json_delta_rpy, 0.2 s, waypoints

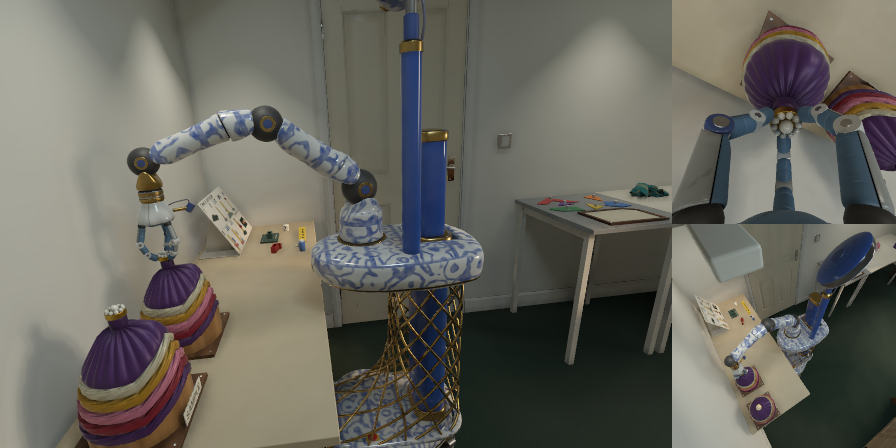R 629 130 273, 0 1 -100, 0 100 1, 30, tips 0 -21 145, 21 14 146, -21 12 146. Base. Camera 225 1066 610, -8 -95 -30, -99 10 -7

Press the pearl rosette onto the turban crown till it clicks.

{"arm": {"position": {"x": 0.4, "y": -0.1, "z": -13.5}, "rotation": {"roll": -0.1, "pitch": 0.3, "yaw": 0.0}, "grip": 0.11, "thumb": {"thumb_x": 1.0, "thumb_y": 25.4, "thumb_z": -13.6}, "index": {"index_x": -32.9, "index_y": -22.2, "index_z": -22.8}, "middle": {"middle_x": 33.1, "middle_y": -17.1, "middle_z": -22.0}}, "base": {"forward": -0.1, "left": 0.0, "turn_left": 0.0}}
